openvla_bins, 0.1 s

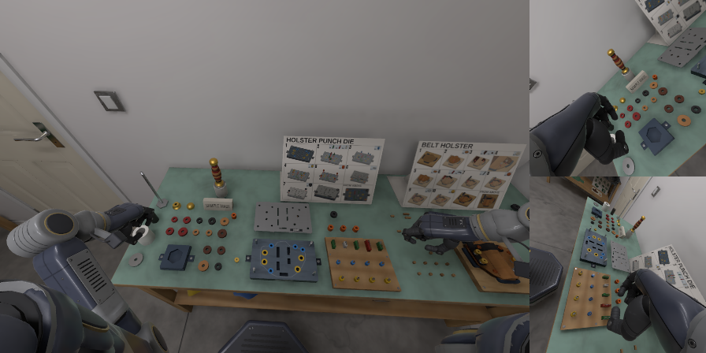R 429 192 551, 0 67 74, -87 -36 33, 11, tips 18 29 106, 18 65 108, 7 44 74, -10 40 66, -22 39 60. L -353 159 579, 0 67 74, -23 72 -65, 11, tips 18 -28 106, 18 -65 108, 6 -43 74, -10 -40 66, -22 -39 60. Base. Head 3 48. Camera 769, 0 -67 -74

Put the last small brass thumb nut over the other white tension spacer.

117 130 130 128 123 123 40 128 128 128 128 128 128 128 128 128 128 128 128 128 128 128 128 128 128 128 128 128 30 128 128 128 128 128 128 128 128 128 128 128 128 128 128 128 128 128 128 128 128
